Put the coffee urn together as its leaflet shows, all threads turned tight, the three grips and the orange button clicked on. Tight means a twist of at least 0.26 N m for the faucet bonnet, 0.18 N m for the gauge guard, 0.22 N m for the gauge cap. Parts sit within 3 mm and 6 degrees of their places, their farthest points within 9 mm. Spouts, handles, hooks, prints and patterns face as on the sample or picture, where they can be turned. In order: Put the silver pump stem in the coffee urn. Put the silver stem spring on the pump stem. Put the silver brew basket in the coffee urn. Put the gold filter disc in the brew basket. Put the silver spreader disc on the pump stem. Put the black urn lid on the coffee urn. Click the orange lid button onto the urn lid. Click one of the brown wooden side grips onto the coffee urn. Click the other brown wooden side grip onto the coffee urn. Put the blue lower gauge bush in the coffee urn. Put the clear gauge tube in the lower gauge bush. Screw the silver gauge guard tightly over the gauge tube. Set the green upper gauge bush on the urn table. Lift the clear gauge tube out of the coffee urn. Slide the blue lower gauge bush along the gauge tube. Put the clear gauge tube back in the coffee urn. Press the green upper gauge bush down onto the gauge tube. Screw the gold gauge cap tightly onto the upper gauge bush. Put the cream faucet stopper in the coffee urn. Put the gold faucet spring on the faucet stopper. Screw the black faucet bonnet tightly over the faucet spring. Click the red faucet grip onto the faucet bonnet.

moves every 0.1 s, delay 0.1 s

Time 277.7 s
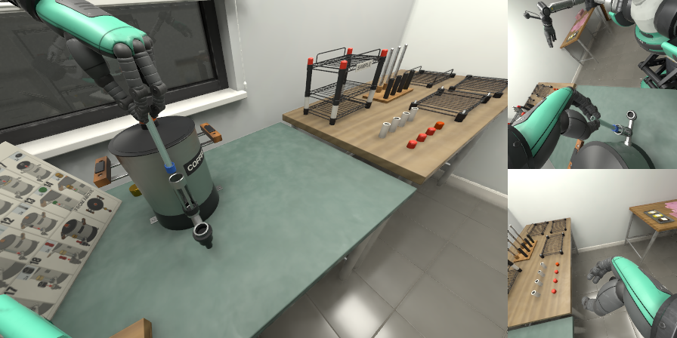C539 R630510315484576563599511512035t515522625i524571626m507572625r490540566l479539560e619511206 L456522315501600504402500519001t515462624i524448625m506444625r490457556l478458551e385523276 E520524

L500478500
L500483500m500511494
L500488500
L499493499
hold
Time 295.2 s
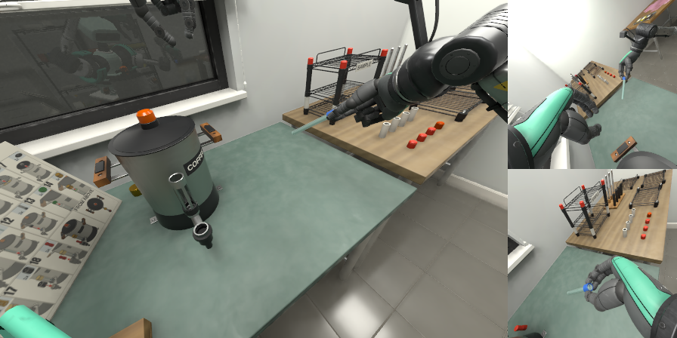C539 R540543347434563540565522572008t514535624i523560626m506555625r490543556l478542551e597557253 L465502355524597510410526466020t515470624i524436626m507436625r490460566l479461559e400517291 E520524

R499501505493496486500e489484514
R498501505494496486500
R498502506494496486500
R498502506494496486500 L500500499
R498502506494496486500
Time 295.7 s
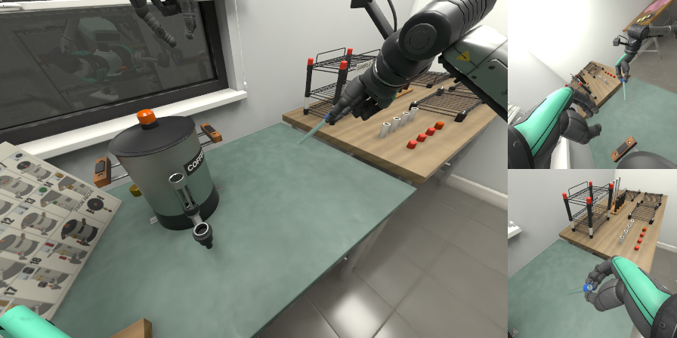C539 R540545350450582528565514574008t514535624i523560626m506555625r490543556l478542551e592549260 L465502355524597510410526466020t515470624i524436626m507436625r490460566l479461559e400517291 E520524

R498503505494496486500
R498503505494496486500
R498503505493496487500
R498502505493496487500
R497502506494496486500
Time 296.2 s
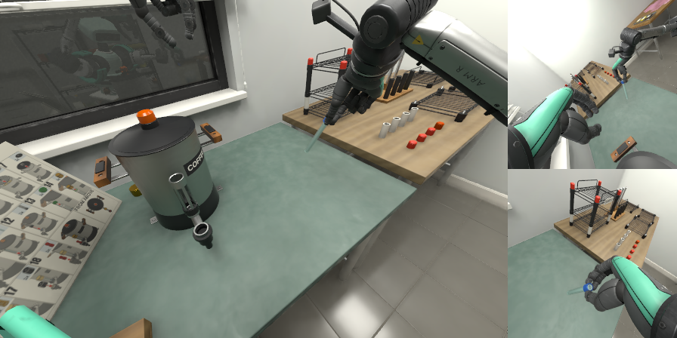C539 R540547352470594515562507578008t514535624i523560626m506555625r490543556l478542551e586540265 L465502354524597510410526466020t515470624i524436626m507436625r490460566l479461559e399518291 E520524

R497503506494496486500e486478507
R497503505494496486500e487475506
R498502505494496487500e487476504
R498502504495497489500e485484505
R499501503497498492500
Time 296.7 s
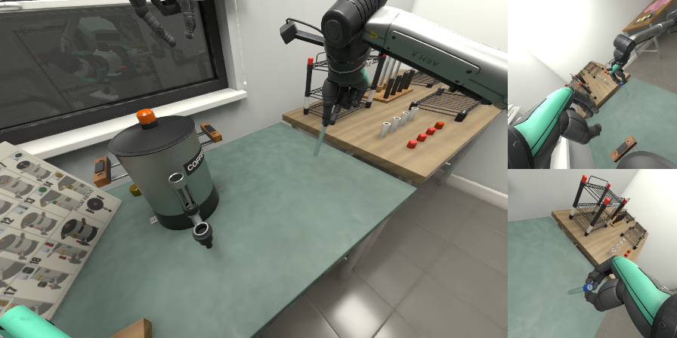C539 R539549354492600503558502582008t514535624i523560626m506555625r490543556l478542551e578529269 L465502354524597510410526466020t515470624i524436626m507436625r490460566l479461559e399517291 E520524

R499501501
R500500500500499498500
hold
R500500500500500500500
hold
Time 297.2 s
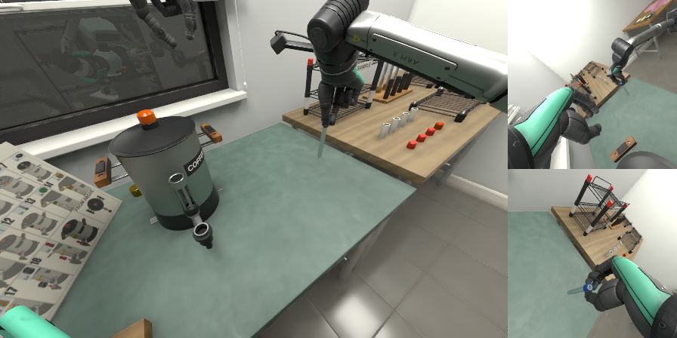C539 R539550355500600500556500583008t514535624i523560626m506555625r490543556l478542551e576527270 L465502355524597510410526466020t515470624i524436626m507436625r490460566l479461559e399518291 E520524

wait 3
B499499501
B498498502
R500499499 B497496503
B496495504
B494494505
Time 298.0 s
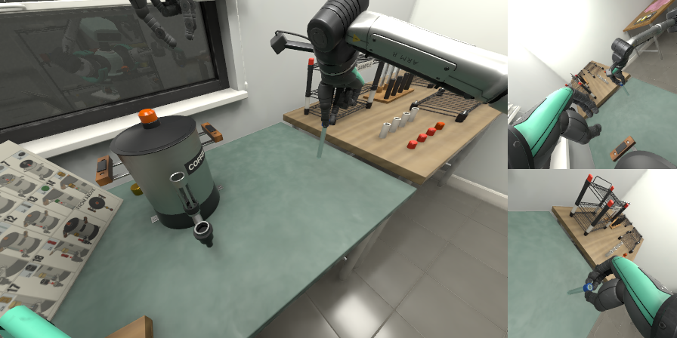C539 R539550355500600500556500583008t514535624i523560626m506555625r490543556l478542551e575527270 L465502355524597510410526466020t515470624i524436626m507436625r490460566l479461559e399518292 E520524

B493494506
B493493507
B493492508
B493492507
B493492507
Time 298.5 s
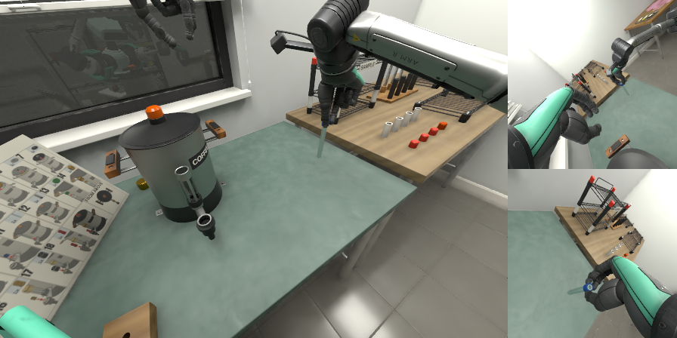C539 R539550355500600500556500583008t514535624i523560626m506555625r490543556l478542551e576527270 L465502355524597510410526466020t515470624i524436626m507436625r490460566l479461559e399518292 E520524

B493492507
B493492507
B493493507
B494494506
B495495505
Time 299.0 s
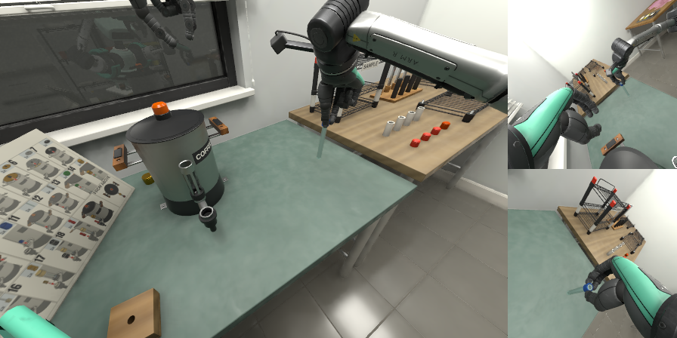C539 R539550355500600500556500583008t514535624i523560626m506555625r490543556l478542551e575527270 L465502355524597510410526466020t515470624i524436626m507436625r490460566l479461559e399518292 E520524

B496495504
B497496503
Rt502518494
hold
B499499501
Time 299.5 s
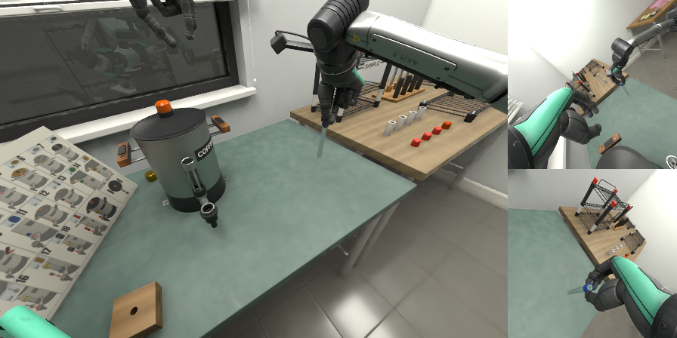C539 R539549355500600500556500583008t514534624i523559626m507555625r490543556l478542551e575528270 L465502355524597510410526466020t515470624i524436626m507436625r490460566l479461559e399518292 E520524

Rt504519493m499496498 B498498502
B497497503
B496496504
B495495505
B494494506
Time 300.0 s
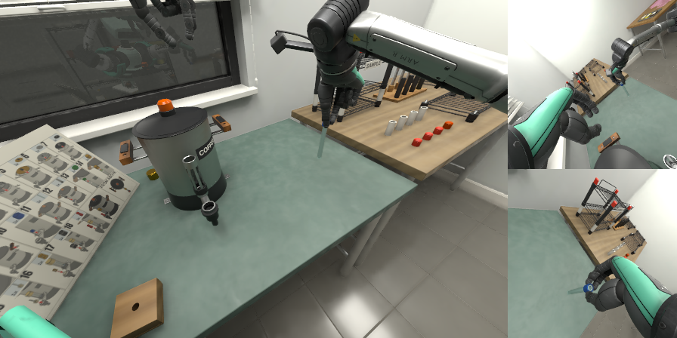C539 R539550355500600500556500583008t512534624i523559625m506555625r490543556l478542551e575527270 L465502355524597510410526466020t515470624i524436626m507436625r490460566l479461559e399518292 E520524

B493493506
B493492507
Rt506519493 B493492507
B493492507
B492492507
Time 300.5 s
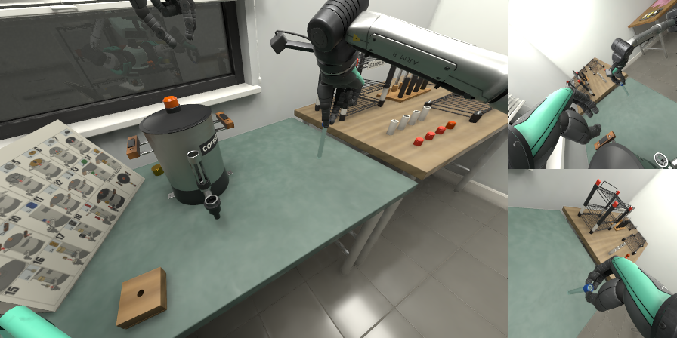C539 R539549355500600500556500583008t513534624i523559625m506555625r490543556l478542551e575527270 L465502355524597510410526466020t515470624i524436626m507436625r490460566l479461559e399518292 E520524

B492492507
B493493507
B494494506
B495494506
B496495504
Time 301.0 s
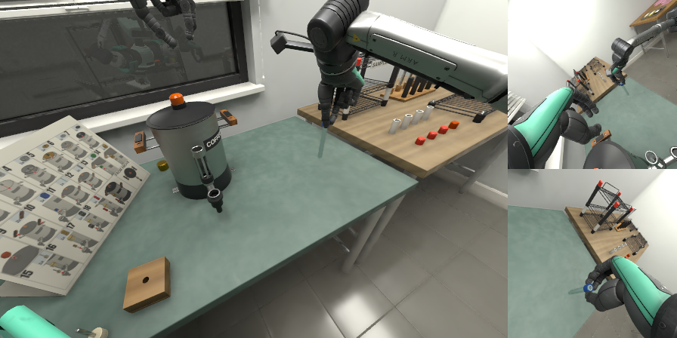C539 R539549355500600500556500583008t513534624i523559625m506555625r490543556l478542551e575527270 L465502355524597510410526466020t515470624i524436626m507436625r490460566l479461559e399518292 E520524

B497496503
B497498502
hold
B499499501
B499498501
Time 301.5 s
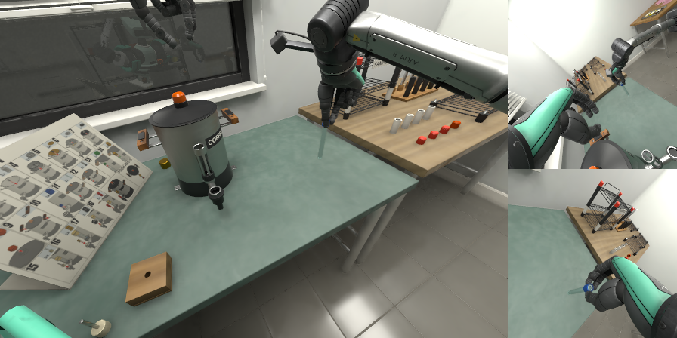C539 R539549355500600500556500583008t513534624i523559625m506555625r490543556l478542551e576528270 L465502355524597510410526466020t515470624i524436626m507436625r490460566l479461559e399518292 E520524

B498497502
B497496503
B496495505
B494494506
B493494506
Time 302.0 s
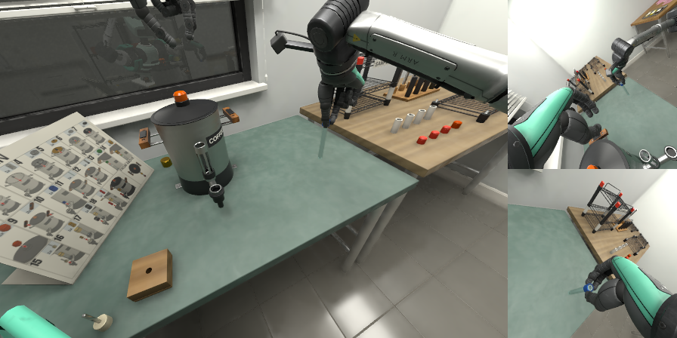C539 R539550355500600500556500583008t513534624i523559625m506555625r490543556l478542551e576527270 L465502355524597510410526466020t515470624i524436626m507436625r490460566l479461559e399518292 E520524

B493493506
B493492507
B493492508
B493492508
B493492507
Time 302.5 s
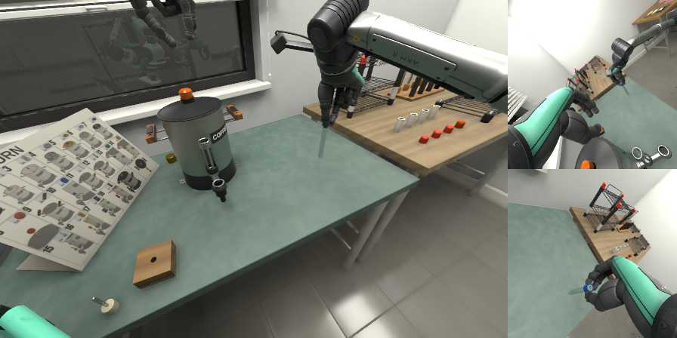C539 R539550355500600500556500583008t513534624i523559625m506555625r490543556l478542551e575527270 L465502355524597510410526466020t515470624i524436626m507436625r490460566l479461559e399518292 E520524

B493492507
B493493506
B494494505
B495495504
B496496504
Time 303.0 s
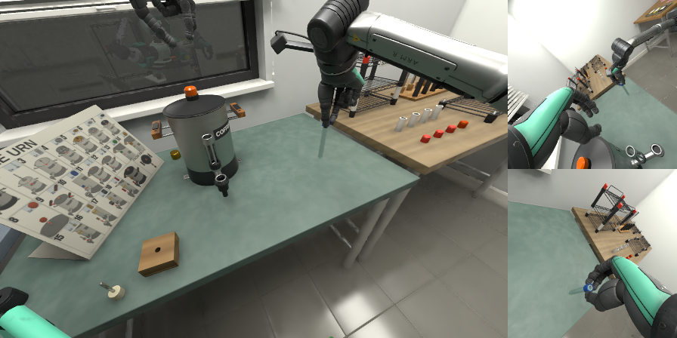C539 R539549355500600500556500583008t513534624i523559625m506555625r490543556l478542551e575527270 L465502355524597510410526466020t515470624i524436626m507436625r490460566l479461559e399518292 E520524

B497497503
hold
hold
B499499501
Rt506519493m500497499 B498498502
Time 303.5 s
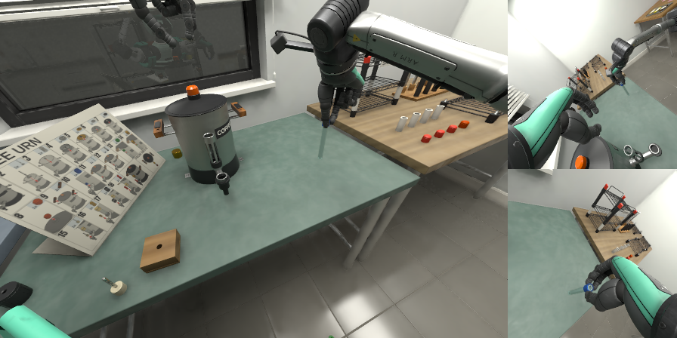C539 R539549355500600500556500583008t513534624i523559625m506555625r490543556l478542551e575527270 L465502355524597510410526466020t515470624i524436626m507436625r490460566l479461559e399518291 E520524

B497496504
B496495504
Rt504514496i498487495m500499500 B495494505
Rt504513496 B494494506
B493493507
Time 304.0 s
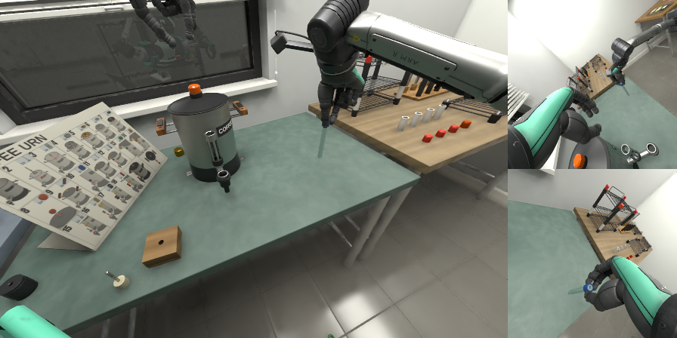C539 R539550355500600500556500583008t514534624i523559626m506556625r490543556l478542551e575527270 L465502355524597510410526466020t515470624i524436626m507436625r490460566l479461559e399518292 E520524

Ri498488495 B493493507
B493492507
B493492507
B492492507
B492492507
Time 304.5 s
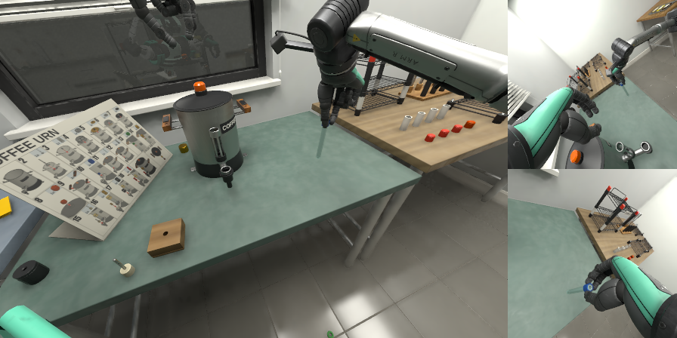C539 R539550355500600500556500583009t515534624i524559625m506556625r490543556l478542551e575527270 L465502355524597510410526466020t515470624i524436626m507436625r490460566l479461559e399518292 E520524

B493493507
B494493506
Rt502513496 B495495505
B496495504
B497497503
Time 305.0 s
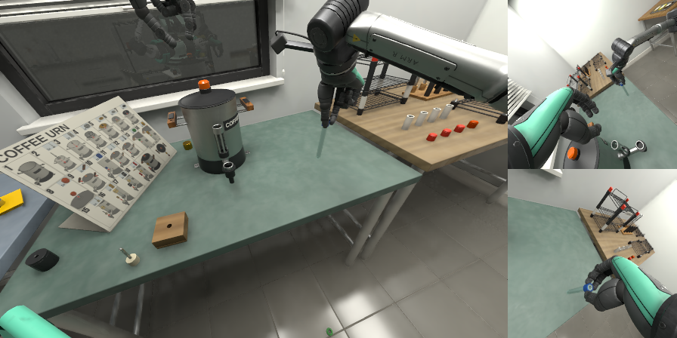C539 R539550355500600500556500583009t514534624i524559625m506556625r490543556l478542551e575527270 L465502355524597510410526466020t515470624i524436626m507436625r490460566l479461559e399518292 E520524

B498497502
hold
B499499501
B498499502
B497497503
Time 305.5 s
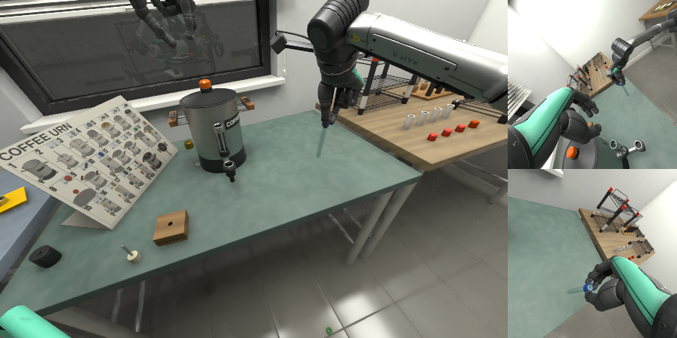C539 R539550355500600500556500583008t514534624i524559625m506556625r490543556l478542551e575527270 L465502355524597510410526466020t515470624i524436626m507436625r490460566l479461559e399518291 E520524

B496495504
B494494505
B493493507
B493492507
B493492507
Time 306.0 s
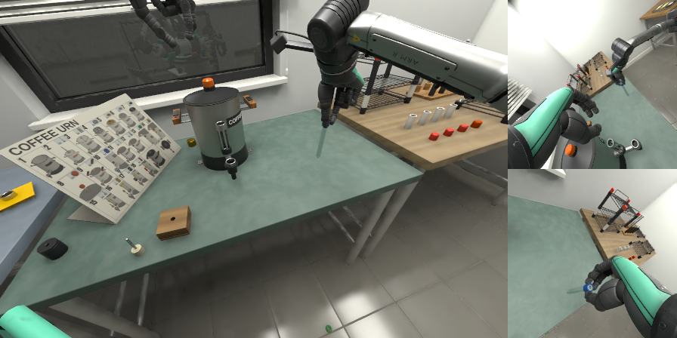C539 R539550355500600500556500583008t514534624i524559625m506556625r490543556l478542551e575527270 L465502355524597510410526466020t515470624i524436626m507436625r490460566l479461559e399518292 E520524

B493492507
B493493507
Rm501498499 B494493506
B495494505
B496495504
